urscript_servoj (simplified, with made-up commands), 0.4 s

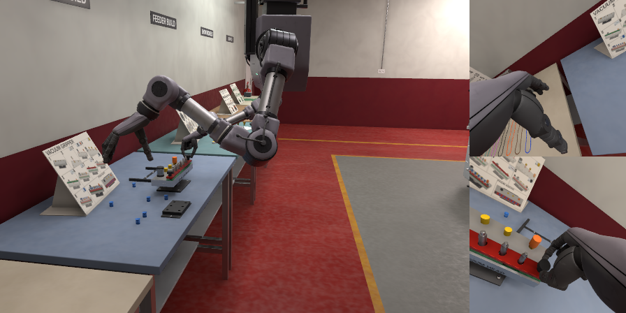R joints -31 43 101 9 -32 51, 355 -505 124, 10 4 -99, 93 -35 8, 9, tips 14 30 123, 22 63 125, 5 45 62, -12 43 55, -28 40 51. L joints 10 30 120 26 -90 14, 498 375 336, 0 0 -100, -100 0 0, 96, tips 15 12 123, 26 -105 124, 5 -106 125, -16 -106 122, -40 -102 103. Torso joints 689. Base. Camera 293 1498 615, -9 -97 -24, -100 9 1
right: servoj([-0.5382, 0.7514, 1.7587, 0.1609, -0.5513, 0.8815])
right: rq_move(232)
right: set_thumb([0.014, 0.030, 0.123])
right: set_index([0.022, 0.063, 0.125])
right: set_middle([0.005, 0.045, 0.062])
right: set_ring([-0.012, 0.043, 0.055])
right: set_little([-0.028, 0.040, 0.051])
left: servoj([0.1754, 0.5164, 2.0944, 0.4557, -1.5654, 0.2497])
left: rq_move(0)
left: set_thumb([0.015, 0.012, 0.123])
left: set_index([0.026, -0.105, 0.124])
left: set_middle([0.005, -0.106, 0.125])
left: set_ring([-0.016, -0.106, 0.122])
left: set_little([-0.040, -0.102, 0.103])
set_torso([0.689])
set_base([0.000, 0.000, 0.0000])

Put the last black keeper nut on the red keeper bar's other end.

right: servoj([-0.3015, 0.4133, 1.7250, -0.3404, -1.2128, 1.5179])
right: rq_move(255)
right: set_thumb([0.018, 0.049, 0.117])
right: set_index([0.020, 0.043, 0.117])
right: set_middle([0.005, 0.044, 0.063])
right: set_ring([-0.012, 0.042, 0.056])
right: set_little([-0.027, 0.040, 0.052])
left: servoj([0.1764, 0.5134, 2.0938, 0.4537, -1.5668, 0.2482])
set_base([0.000, 0.000, -0.0002])
